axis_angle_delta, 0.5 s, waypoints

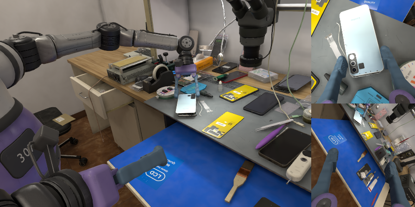R 473 -114 200, 30 86 -41, 90 -11 43, 100. L 546 469 33, -1 -57 -82, -100 3 -1, 72. Camera 585 -378 455, -18 87 -47, 98 13 -13

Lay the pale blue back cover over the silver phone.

right position: 0.0 0.0 0.0
left position: 0.4 0.6 -1.0; rotation: 0.84 -0.46 -0.29 0.2; gripper: 6.8
